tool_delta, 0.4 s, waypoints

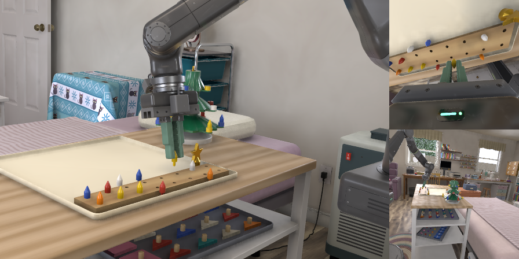R -23 284 1030, 15 97 -20, 81 0 59, 10. Base. Camera 1158, 1 22 97, 100 -6 0

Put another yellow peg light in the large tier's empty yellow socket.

R611555428500500500498 B500500500
